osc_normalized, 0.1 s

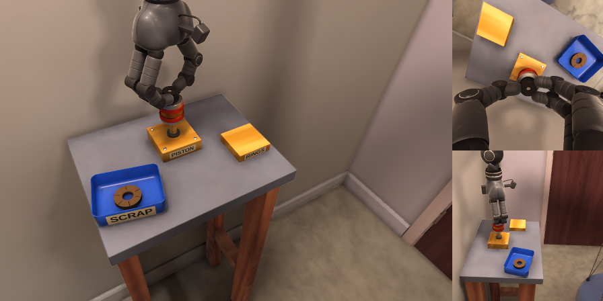R 839 -19 126, -1 1 -100, -11 99 1, 18, tips 0 -22 158, 15 20 160, -15 18 160. Camera 428 280 476, 47 -54 -70, -72 -69 5

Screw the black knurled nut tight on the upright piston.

[-0.006, 0.000, 0.003, -0.009, -0.004, -0.004, 0.95, 0.000, -0.038, 0.019, 0.000, 0.038, 0.019, 0.000, 0.031, 0.016]
